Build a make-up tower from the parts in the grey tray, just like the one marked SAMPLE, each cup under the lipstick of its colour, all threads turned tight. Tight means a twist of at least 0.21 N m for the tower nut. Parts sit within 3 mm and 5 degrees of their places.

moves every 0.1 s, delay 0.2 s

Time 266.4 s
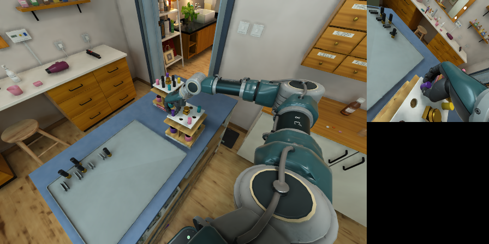C549 R490624378498600504409497540014t515532624i524558624m506562626r490543556l478542551e587560318 E461548

Rt500498500i500503500m500502500
Rt500494500i500507501m500507500r500499502l500499501
Ri500507501r500499504l501498503
Ri500506501l501498505
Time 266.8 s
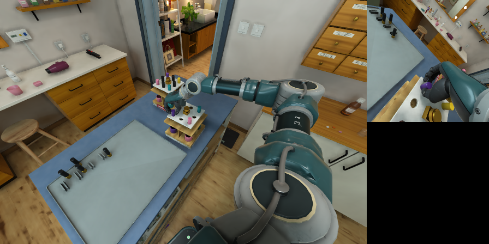C549 R490624378498600503409497540020t514529624i524562624m506566626r490543556l478541551e587560318 E461548

Ri500504500r500499506
R501498498
R501492498r500500503l500500502
R499484498t501499501r500500502
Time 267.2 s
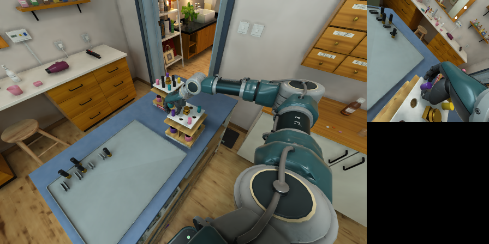C549 R490624378498600503409497540030t514525624i524569625m506570626r490541563l479539556e587560317 E461548

R494474495500502500500r500500502l500500502
R485471492500504499500
R471484486500509499500l500500502
R458502480500513499500r500499501e446511530
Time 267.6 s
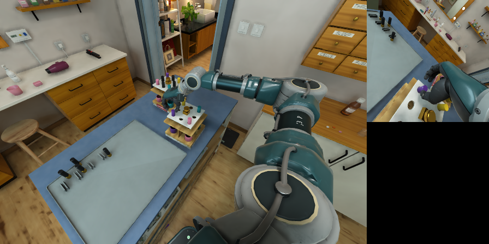C549 R487615377498600503410497543031t515524625i524569625m506570626r490541565l478539558e586559318 E461548

R452514478500515500500e441512530
R451516478500515500500e436517528
R452517477500515500500l501500500e432520525
R452518475500515500500e429522521
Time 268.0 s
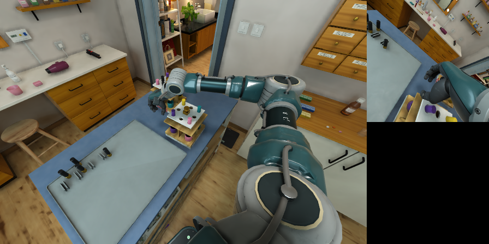C549 R468618370499600503420498559031t515524625i524569625m506570626r490540566l478539559e574561325 E461548

R452517475500515500500e425521517
R451517475500515500500e422522512
R451517475500515500500e419520507
R451517474499514500500
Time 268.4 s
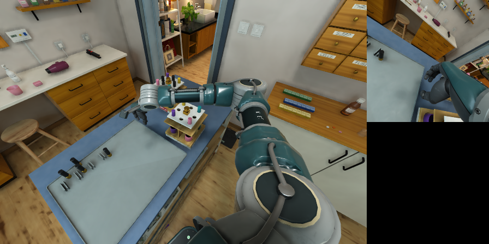C549 R448625361500600502434498575031t515524625i524569625m506570626r490540566l479539559e553568331 E461548

R451516474500514500500
R451516473500514500500
R450516471500513500500
R450515469499512501500e420513476
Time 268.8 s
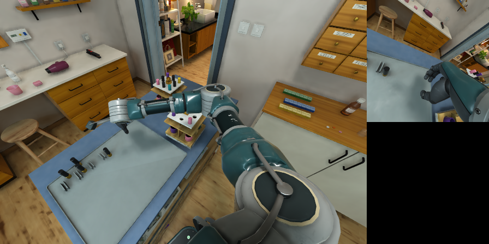C549 R425633352500600500455500589031t515524625i524569625m506570626r490540566l479539559e528574331 E461548

R450517467499511501500
R452518466500510501500
R462524467499506501500
R474526471499502502500
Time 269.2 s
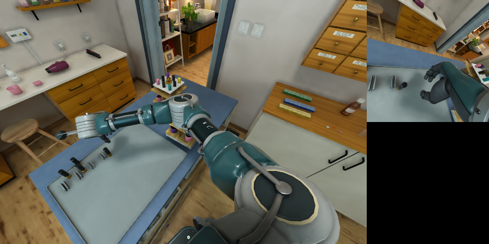C549 R406642344501600499474501597031t515524625i524569625m506570626r490540566l479539559e504579322 E461548

R486522476
R491514476
R493504476
hold
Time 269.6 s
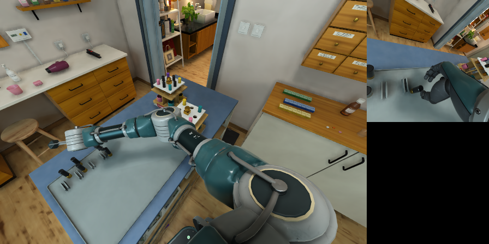C549 R403652344501600500479501598031t515524625i524569625m506570626r490540566l479539559e496585316 E461548

hold
R492493473
hold
R492494473
R491499471498494503500
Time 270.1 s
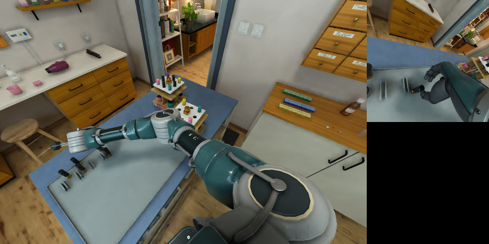C549 R403652344501600500479500598031t515524625i524569625m506570626r490540566l479539559e496585316 E461548

R491504468
R491508469498494503500
R492508472t500504500i500499501m500496500
R492504474t500510500i500493501m500491500
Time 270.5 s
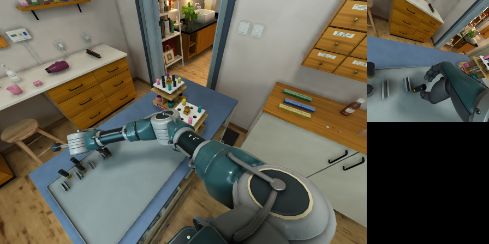C549 R403655342500600499479501598031t515524625i524569625m506570626r490540566l479539559e496587314 E461548

Rt500506499i500489500m500489499
Rt500506500i500493500m500494500
Rt500502499i500498499m500499499
Rt500510497i499498498m500498498r500500499l500500499
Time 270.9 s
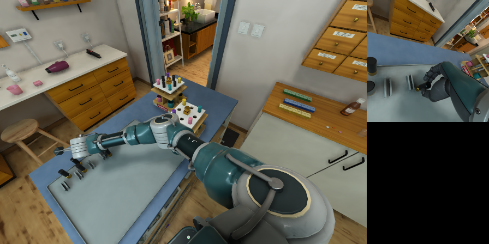C549 R403659342499600499480500598016t515530625i524561626m506562626r490540566l479539559e495589313 E461548

R491493473t501516495i499494498m500493497r500500497l500500497
R491492473t501519494i499492498m499490496
R492486475498494502500t501514495i499494498m499491496r500500497e479494488
R494477477t500510497m500492497r500500497l501501498
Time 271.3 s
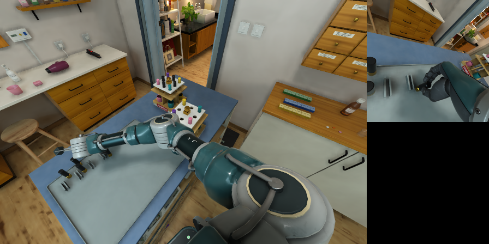C549 R403659342499600499480500598012t516534624i523560625m506563625r490540564l479539558e495589313 E461548

R497464480499495502500i499496499l501501498
R501455482i499496499r500500497l501501498
R507449489499495501500r500500497l500500498
R515451496t500513496i499495498m499491496l500500498e502479509
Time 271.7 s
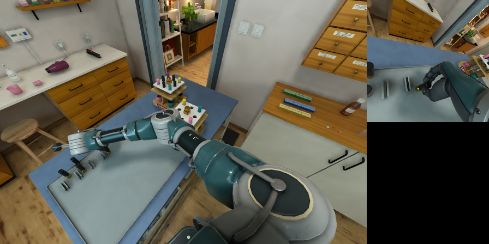C549 R404650343499600500481500598012t516534624i523559625m506562625r490540561l479540555e498583318 E461548

R523457504499495501500t500515495i499494498m499490496r500501497l500500498
R529465511499496501500t501517494i499493497m499489495l500501498
R534475515
R536480517499497501500t500511497i499497499m500492497r500501499l500501499e518494508
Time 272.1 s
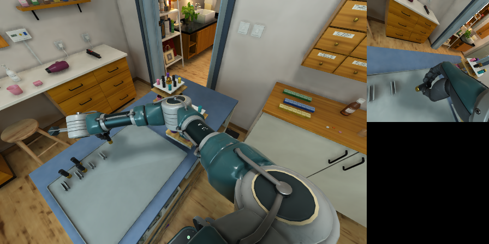C549 R413633351499600500481500598011t516534624i523559625m506562625r490540558l479540552e510576326 E461548

R537483518e518493507
R537483518500497500500r499502499e517494505
R538483517500497500500e516495504
R540484516e518496503
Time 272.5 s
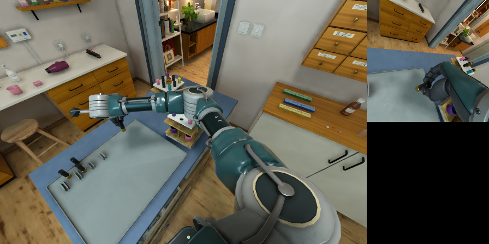C549 R430625365499600499482500598012t516534624i523559625m506562625r490541556l478542551e527572331 E461548

R542484515500498501500e518496502
R543484513e517496501
R544484511500498500500e516495500
R545485510500499500500e516495499
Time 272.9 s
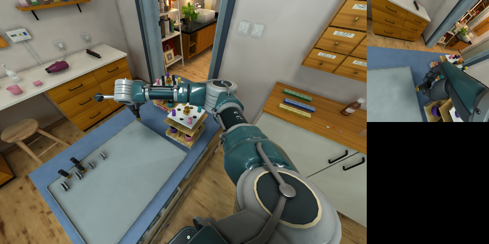C549 R452618378498600500484500599012t516534624i523559625m506562625r490543556l478542551e545567332 E461548

R547485508t499511497
R548485507500499500500
R550485505500500500500
R551486504
